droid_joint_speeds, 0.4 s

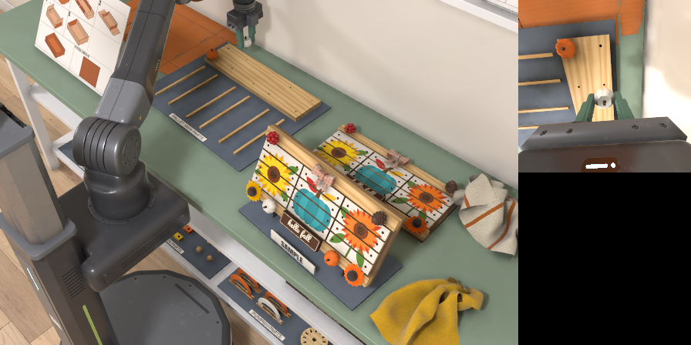R joints -24 69 38 -1 72 117, 741 228 97, 1 -1 -100, 100 -5 1, 36. Torso joints 494. Base. Camera -407 -930 1229, 49 48 -73, 68 -73 -2

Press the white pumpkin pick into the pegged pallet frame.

[0.02, -0.06, 0.06, 0.00, -0.01, -0.02, 0.76, 0.001, 0.000, 0.000, 0.000]
